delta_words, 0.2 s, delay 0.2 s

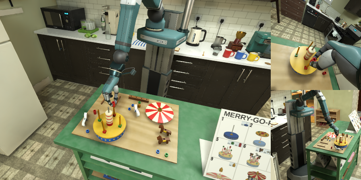R -91 494 537, 15 98 -14, -67 0 -74, 3, tips 16 33 124, 17 58 126, 6 45 63. Base. Camera 1543, 3 60 80, 100 -5 0

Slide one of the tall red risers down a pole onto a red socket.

R down 22 away 1 tipaway 0 close 3t501510497i501490497m500500500
